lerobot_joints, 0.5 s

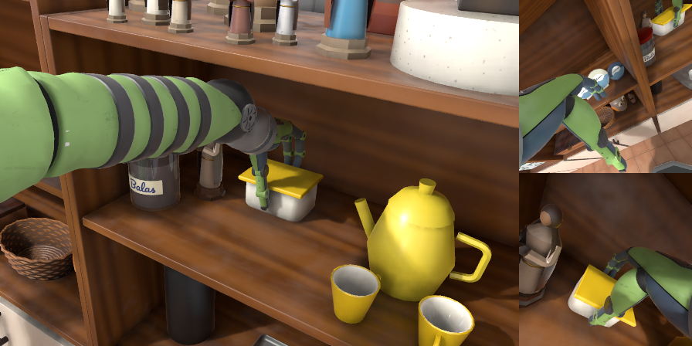R joints 4 17 -1 85 -21 21 -1, 761 -385 50, 34 -4 -94, 94 1 33, 83, tips 15 -5 147, 23 93 144, 6 94 143. L joints -47 6 6 101 -45 69 62, 441 -5 123, 0 0 -100, -100 0 0, 118, tips 15 27 141, 23 -110 144, 6 -110 144. Torso joints 377. Camera 165 -686 408, 77 44 -46, 52 -85 6
{"right_j1.pos": 4.0, "right_j2.pos": 16.7, "right_j3.pos": -1.2, "right_j4.pos": 84.7, "right_j5.pos": -21.5, "right_j6.pos": 20.8, "right_j7.pos": -1.0, "right_grip.pos": 70, "right_thumb_x.pos": 15.5, "right_thumb_y.pos": -4.5, "right_thumb_z.pos": 147.4, "right_index_x.pos": 22.7, "right_index_y.pos": 92.9, "right_index_z.pos": 143.5, "right_middle_x.pos": 5.7, "right_middle_y.pos": 93.6, "right_middle_z.pos": 142.6, "left_j1.pos": -46.9, "left_j2.pos": 6.2, "left_j3.pos": 6.2, "left_j4.pos": 101.3, "left_j5.pos": -44.5, "left_j6.pos": 69.0, "left_j7.pos": 61.6, "left_grip.pos": 100, "left_thumb_x.pos": 15.1, "left_thumb_y.pos": 27.5, "left_thumb_z.pos": 140.9, "left_index_x.pos": 23.2, "left_index_y.pos": -110.2, "left_index_z.pos": 143.8, "left_middle_x.pos": 6.1, "left_middle_y.pos": -110.3, "left_middle_z.pos": 143.7, "t1.pos": 376.9}

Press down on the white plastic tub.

{"right_j1.pos": 4.0, "right_j2.pos": 16.7, "right_j3.pos": -1.2, "right_j4.pos": 84.7, "right_j5.pos": -21.5, "right_j6.pos": 20.9, "right_j7.pos": -1.0, "right_grip.pos": 78, "right_thumb_x.pos": 16.1, "right_thumb_y.pos": -9.0, "right_thumb_z.pos": 145.5, "right_index_x.pos": 22.7, "right_index_y.pos": 98.6, "right_index_z.pos": 143.2, "right_middle_x.pos": 5.8, "right_middle_y.pos": 99.1, "right_middle_z.pos": 142.8, "left_j1.pos": -46.9, "left_j2.pos": 6.2, "left_j3.pos": 6.2, "left_j4.pos": 101.3, "left_j5.pos": -44.5, "left_j6.pos": 69.0, "left_j7.pos": 61.6, "left_grip.pos": 100, "left_thumb_x.pos": 15.1, "left_thumb_y.pos": 27.5, "left_thumb_z.pos": 140.9, "left_index_x.pos": 23.2, "left_index_y.pos": -110.2, "left_index_z.pos": 143.8, "left_middle_x.pos": 6.1, "left_middle_y.pos": -110.3, "left_middle_z.pos": 143.7, "t1.pos": 376.9}
